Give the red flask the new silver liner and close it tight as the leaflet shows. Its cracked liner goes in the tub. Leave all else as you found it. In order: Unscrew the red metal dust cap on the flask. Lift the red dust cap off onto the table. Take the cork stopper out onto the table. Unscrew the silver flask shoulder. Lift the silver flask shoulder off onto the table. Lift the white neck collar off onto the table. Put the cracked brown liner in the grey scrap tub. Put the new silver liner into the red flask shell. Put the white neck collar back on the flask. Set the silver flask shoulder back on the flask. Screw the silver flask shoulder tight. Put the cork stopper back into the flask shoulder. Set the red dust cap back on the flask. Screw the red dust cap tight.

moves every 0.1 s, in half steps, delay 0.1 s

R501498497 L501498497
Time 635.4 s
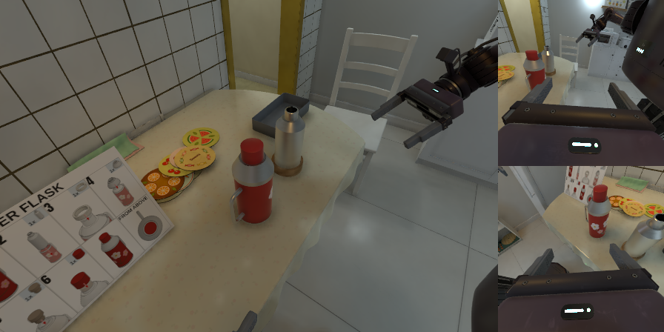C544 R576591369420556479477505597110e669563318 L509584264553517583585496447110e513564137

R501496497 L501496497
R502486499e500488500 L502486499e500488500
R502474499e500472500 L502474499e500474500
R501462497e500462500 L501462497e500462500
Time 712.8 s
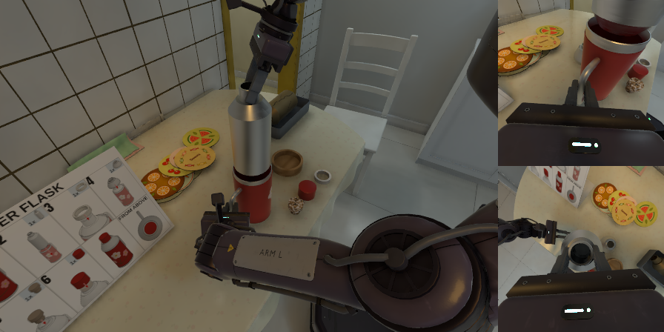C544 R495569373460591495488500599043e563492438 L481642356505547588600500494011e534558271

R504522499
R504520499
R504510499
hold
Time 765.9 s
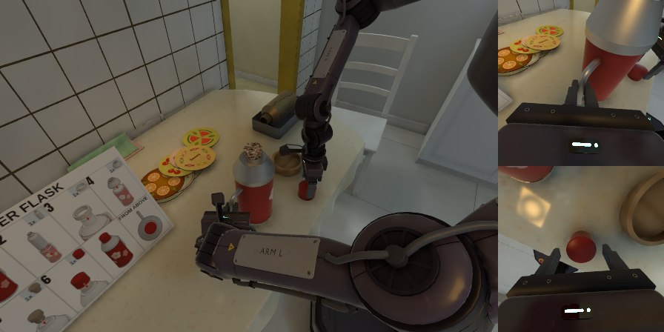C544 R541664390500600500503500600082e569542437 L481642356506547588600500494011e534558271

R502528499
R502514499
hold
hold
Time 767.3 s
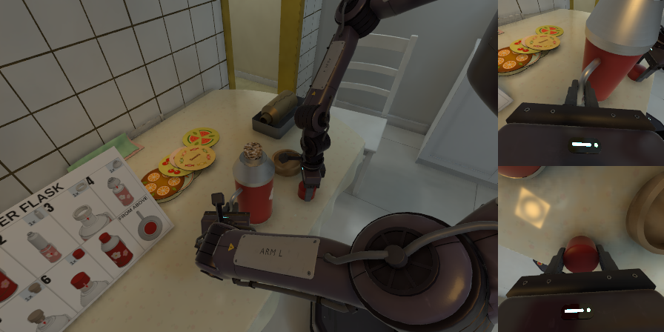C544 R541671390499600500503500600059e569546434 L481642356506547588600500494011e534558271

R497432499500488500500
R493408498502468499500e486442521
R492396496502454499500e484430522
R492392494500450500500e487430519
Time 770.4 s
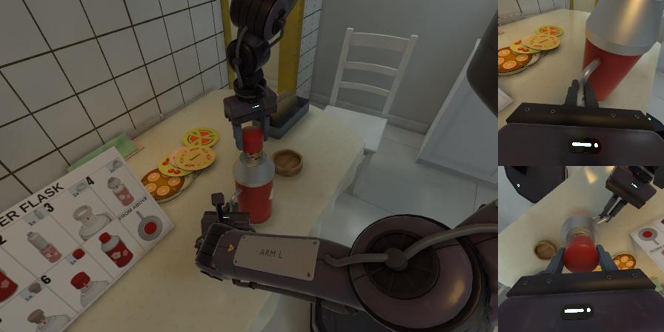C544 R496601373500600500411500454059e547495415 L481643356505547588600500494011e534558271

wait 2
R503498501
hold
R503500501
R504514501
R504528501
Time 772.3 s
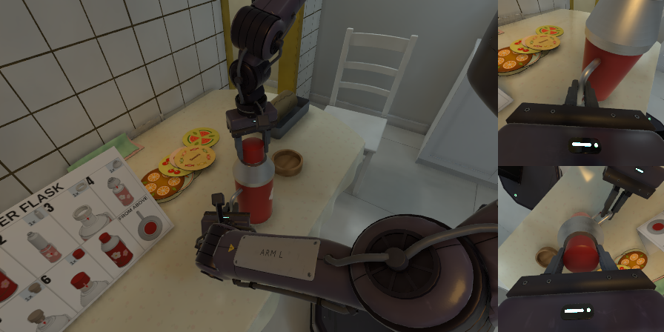C544 R496610373499600500403499474059e546501415 L481642356505547588600500494011e534558271

R503504501499602498500
R503504501498604501500
R503504501498604501500
R503504501500604500500
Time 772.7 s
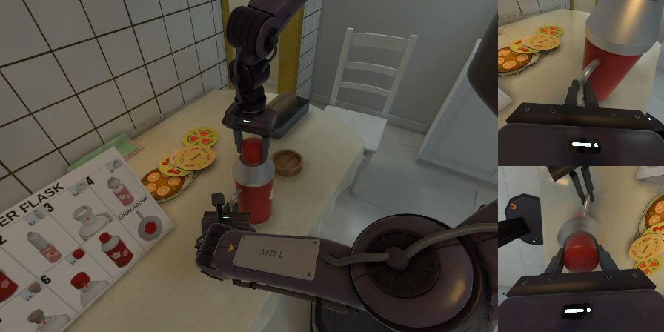C544 R496610373500600500412500548059e547508417 L481642356505547588600500494011e534558271

R503504501501604502500
R503504501499604503500e499518503
R503502501499604503500
R503502501501604502500e496508495
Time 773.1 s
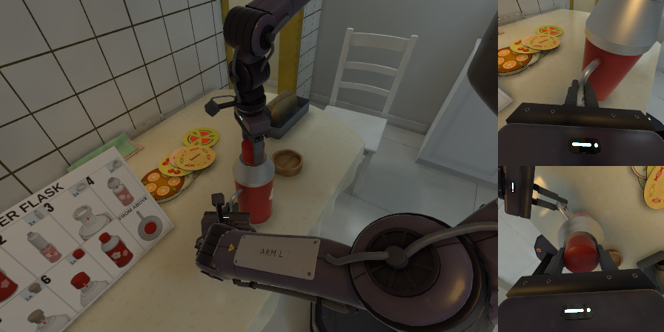C544 R496610373500600500471500596059e547513419 L481642356505547588600500494011e534558271

R503502501500596500500e496502493
R503502501500560500500
R503502501501522502500
hold
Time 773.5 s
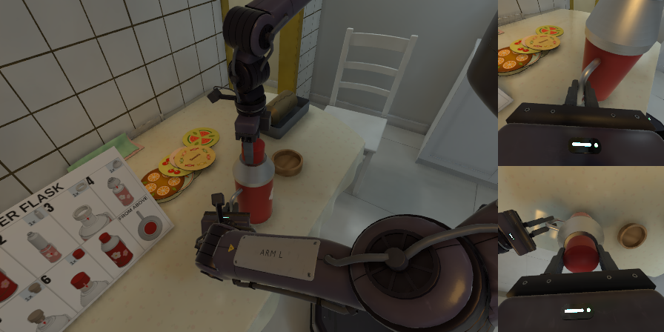C544 R496610373500600500526500597059e547513419 L481643356505547588600500494011e534558271

hold
R503502501500502500515
hold
hold
hold
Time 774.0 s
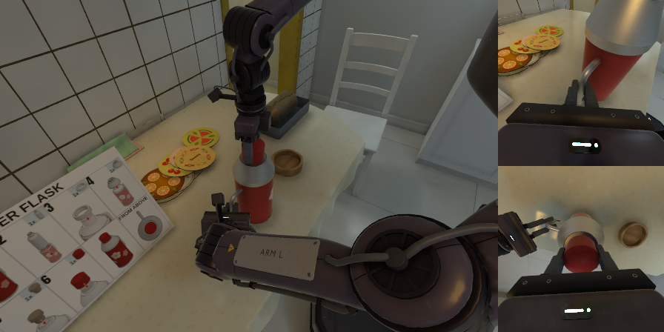C544 R496610373500600500527500596064e548514419 L481642356505547588600500494011e534558271

R504498499501492502500
R504496499501456502500
R504496501500418500500
R504498501500402500500
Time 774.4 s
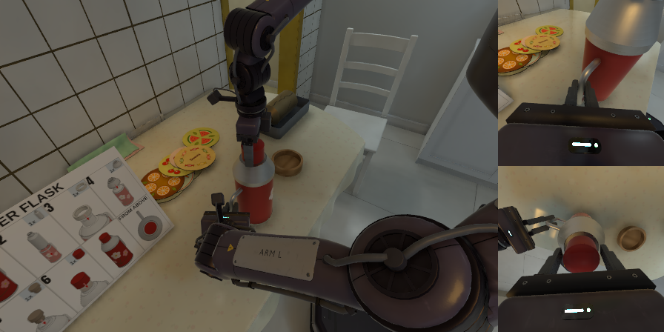C544 R496610373499600500513500599074e547513419 L481642356506547588600500494011e534558271

R502498499500400500500
R502498499500398500500e493472483
R504498501500398500500
R504498501500398500500
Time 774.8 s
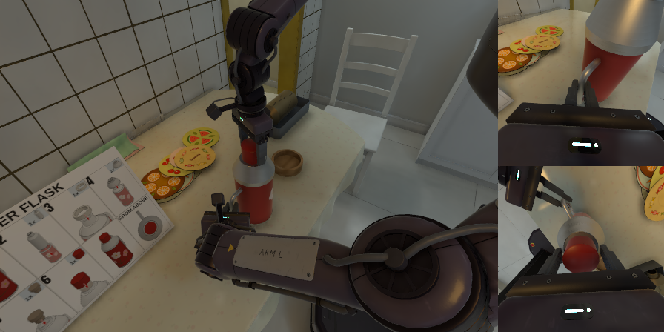C544 R496610373500600500441500581074e547507417 L481642356506547588600500494011e534558271

R504498499500398500500
R503498501500398500500
R503498501500400500500
R504498501500398500500e495490485
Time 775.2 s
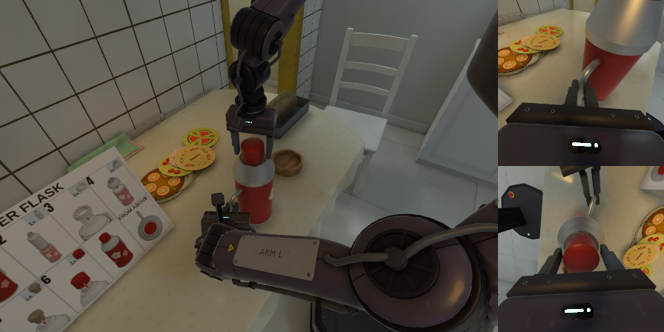C544 R496610373500600500401500516074e546501414 L481642356506547588600500494011e534558271

R504498501500406500500
R503500501498442501500
R503498501500480500500
hold
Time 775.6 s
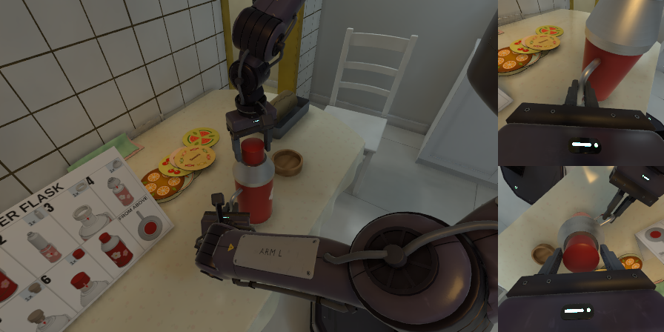C544 R496610373500600500411500454074e546498413 L481642356506547588600500494011e534557272

R503498501500500500500
hold
hold
R504500501500500500460
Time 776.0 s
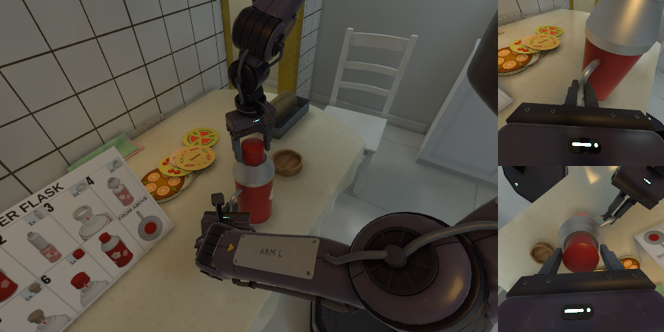C544 R496610373500600500412500453074e546498412 L481642356506547588600500494011e534557272

R504500499500500500460
R504498499500500500460
R503498501500500500460
R503498501500500500490
R503498501500500500490
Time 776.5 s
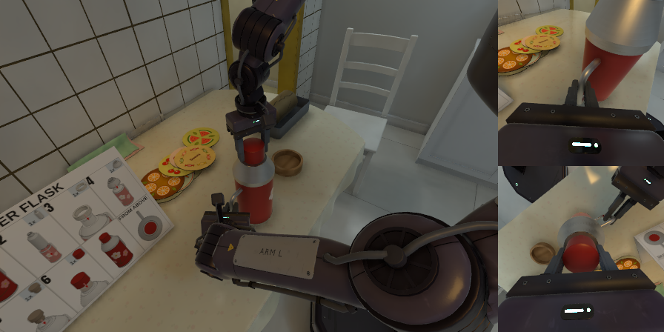C544 R496610373500600500412500453058e546498412 L481642356506547588600500494011e534557271

R503498501500508500490
R503498501500546500500
R503498501500586500500
R503498501500604500500
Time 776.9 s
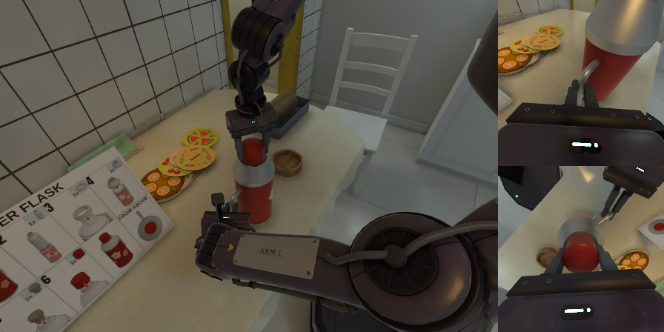C544 R496610373500600500403500475058e546499413 L481642356506547588600500494011e534557272

R503498501500608500500
R503498501500608500500
R504498501500608500500
R504498499500608500500
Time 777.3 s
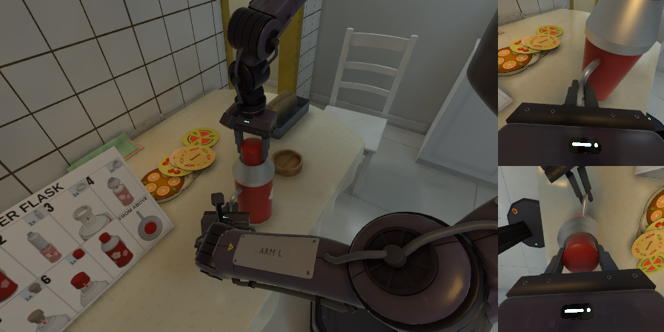C544 R496610373500600499416500554058e547506417 L481642356506547588600500494011e534557271

R504498501500608500500
R504498501500608500500
R504498501500608500500
R504498501500608500500e493506492
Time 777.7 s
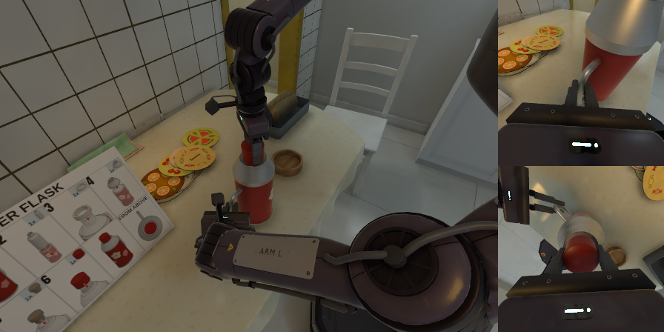C544 R496610373499600500482500598058e548513420 L481642357506547588600500494011e534557271

R504498499500606500500e495498491
R504498499500606500500e493500490
R504498499500608500500e495498491
R504498501500608500500e496504493
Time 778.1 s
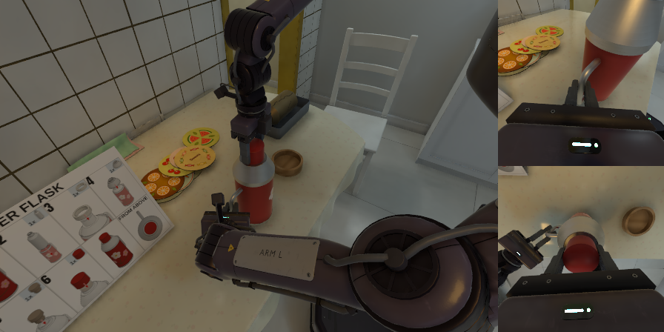C544 R496611373499600500559500581058e548514420 L481642356505547588600500494011e534558271

R504498501499608498500e495502491
R503498501499608498500
R504498499500608500500e493502490
R504498499500608500500e495498491
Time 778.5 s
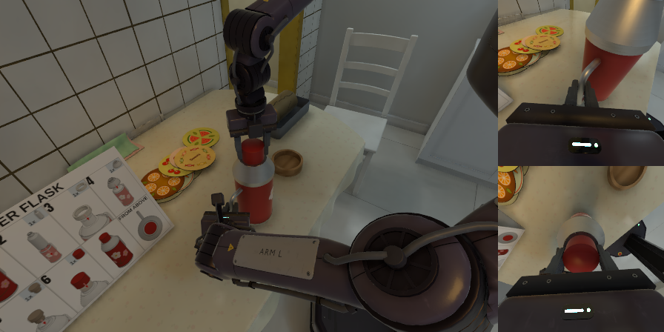C544 R496611373500600500599500511058e548514419 L481642356506547588600500494011e534558271

R504498499500608500500e495498491
R504498499500608500500e498506494
R504498499500600500500e498504494
R503498501500562500500
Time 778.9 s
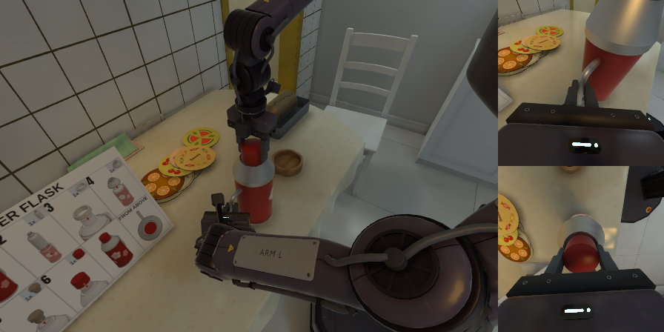C544 R496611373500600501577500436058e547514419 L481642356505547588600500494011e534558271

R502498499500522500500
hold
hold
R504496499500546500500e498500494
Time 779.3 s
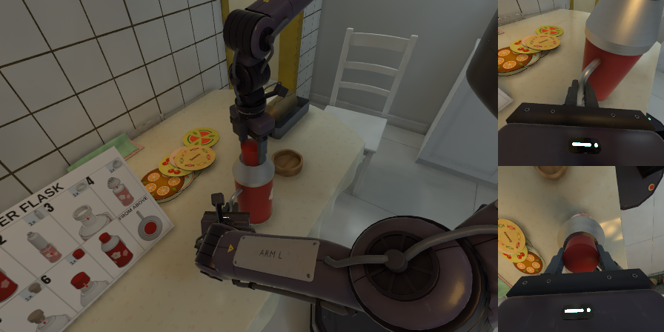C544 R496611373500600500563500423058e547514419 L481643356505547588600500494011e534558271

R504496499500586500500e498500494
R502496499500562500500
R503496501500522500500
hold
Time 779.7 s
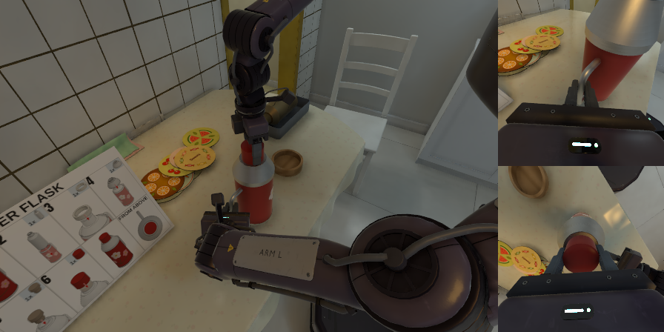C544 R496611373500600500527500404058e547514419 L481643356506547588600500494011e534558271

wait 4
R502494499
hold
hold
R504494499500500500515
hold
hold
hold
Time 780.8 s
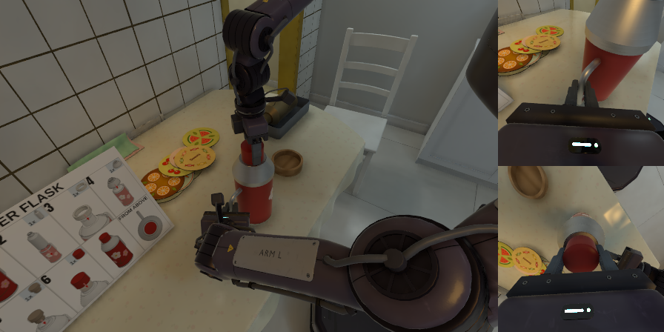C544 R496611373500600500526500404058e547514419 L481642356505547588600500494011e534558271

hold
hold
R504500501500476500500
R504500501500434500500
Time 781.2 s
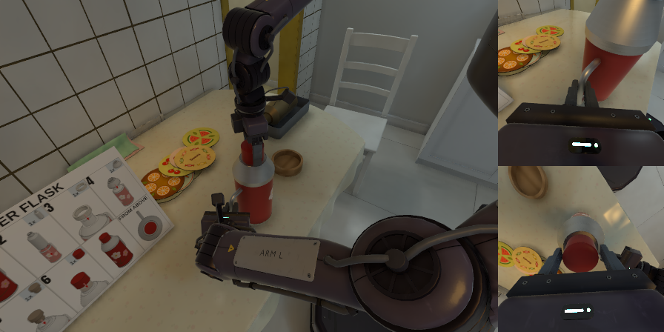C544 R496610373500600500526500404073e547514419 L481642356505547588600500494011e534558271

R503498501500406500500e493474485
R503498501500396500500
R504498501500394500500
R504498501500396500500
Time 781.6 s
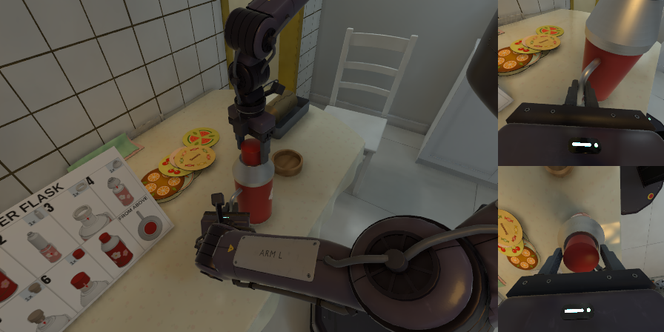C544 R496610373500600500578500438073e547509418 L481642356505547588600500494011e534558271

R503498501500396500500e493470479
R504498501500396500500
R504496499500396500500
R503498501500396500500
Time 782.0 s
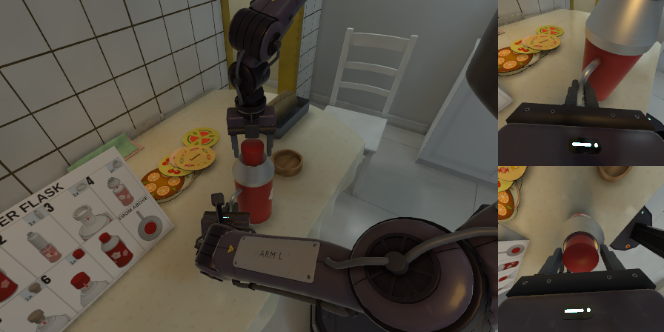C544 R496610373500600501599500512073e546503415 L481642356505547588600500494011e534558270

R503500501500394500500e496492489
R503498501500396500500e497506497
R504498501500396500500
R503498501498396501500e498500494
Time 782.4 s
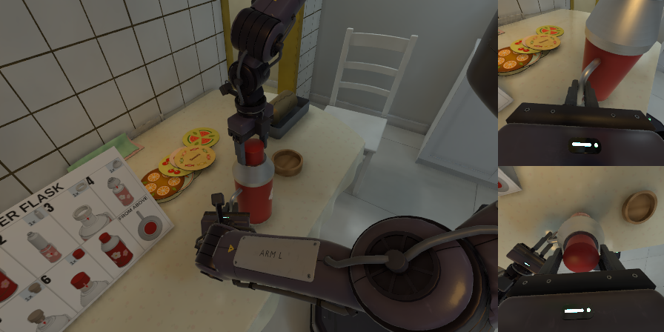C544 R496610373500600501561499580073e546500413 L481642356505547588600500494011e534558271

R502498499498420501500e501506502
R504500501500462500500
hold
hold
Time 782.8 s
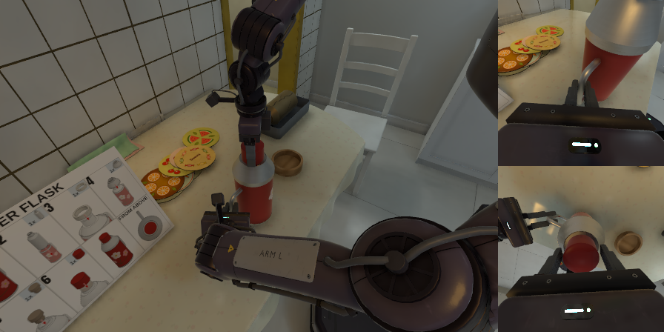C544 R496610373500600500508500600073e546500413 L481642356505547588600500494011e534558271

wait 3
R504500499
hold
hold
R503498501
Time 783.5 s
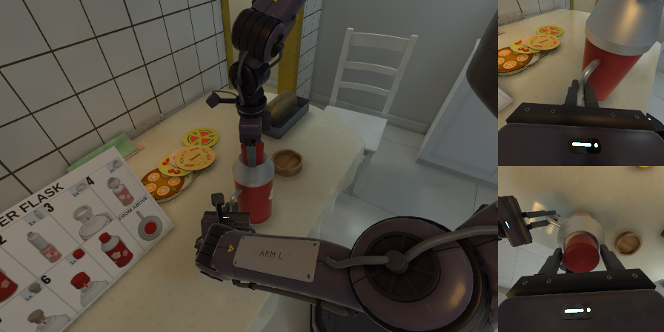C544 R496611373500600500508500600073e546500413 L481642356505547588600500494011e534558271

hold
R503498501500498500460
R503498501500498500460
R504498501500500500460
hold
R503498501500500500460
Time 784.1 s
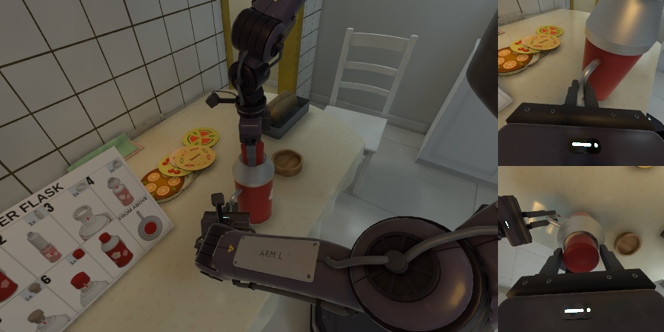C544 R497611373500600500508500600064e546500413 L481642356505547588600500494011e534558271

R502498499500500500460
R502498499501500502490
R503498501501500502490
R503498501500524500490
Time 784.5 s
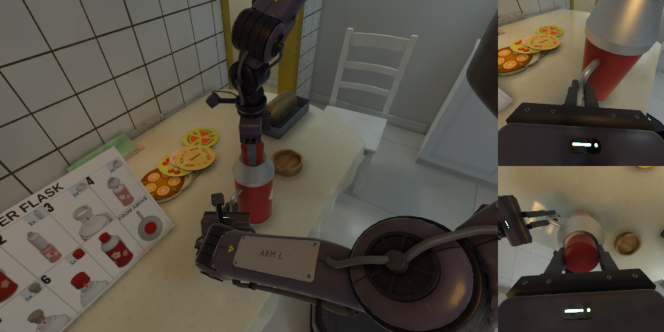C544 R497610373500600500508500600059e546500413 L481642356505547588600500494011e534558271

R502498499500566500500
R503498501501594502500
R503498501501602502500
R503498501500580500500
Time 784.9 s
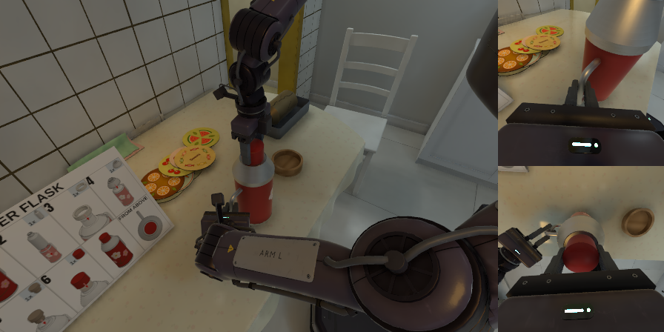C544 R497611373500600500557500582059e546504415 L481642356505547588600500494011e534558271

R503498501500538500500
hold
hold
R503498501501542502500
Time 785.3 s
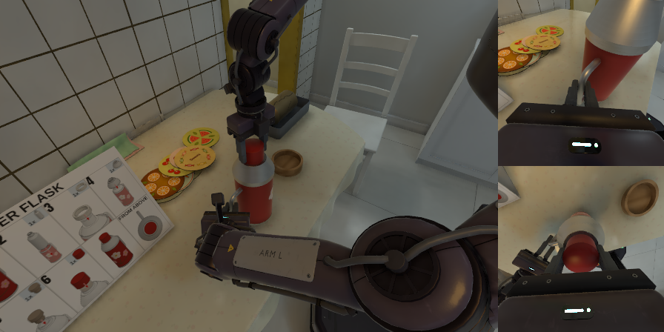C544 R496611373500600500576500565059e547507417 L481642356505547588600500494011e534558271

R503498501500586500500
R503498501500602500500e503524501
R503498501502598499500
R504498501502562499500
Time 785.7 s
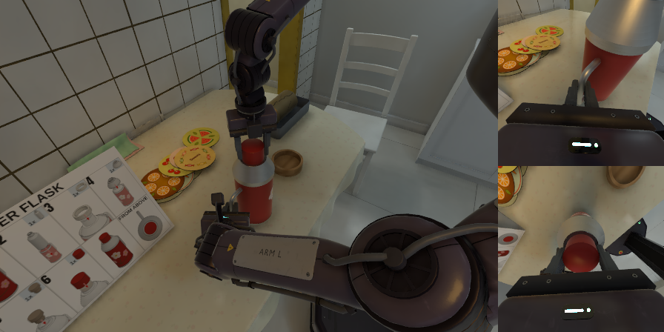C544 R496611373500600500599500511059e547511419 L481642357506547588600500494011e534558271

hold
R499498503501508502500
R499498503
R499498503501510502500
R499498503501530502500
